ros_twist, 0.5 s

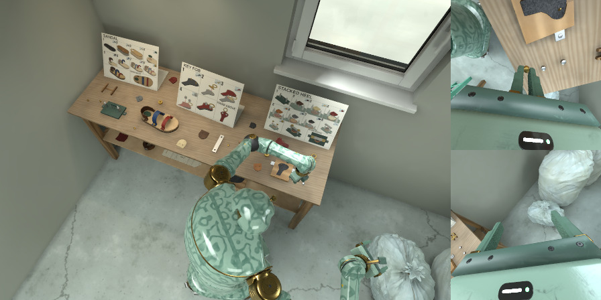R 565 -303 328, 82 0 -58, 1 -100 1, 99. L 520 180 94, -1 0 -100, 98 20 -1, 11. Base. Camera -69 -257 1589, 18 45 -88, 92 -38 -1

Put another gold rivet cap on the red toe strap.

right_twist: {linear: {x: 0.000, y: -0.001, z: 0.000}, angular: {x: 0.00, y: 0.00, z: 0.00}}
right_gripper: {position: 0.099}
left_twist: {linear: {x: 0.000, y: -0.001, z: 0.000}, angular: {x: 0.00, y: 0.00, z: 0.00}}
left_gripper: {position: 0.000}
cmd_vel: {linear: {x: -0.011, y: 0.017}, angular: {z: 0.045}}
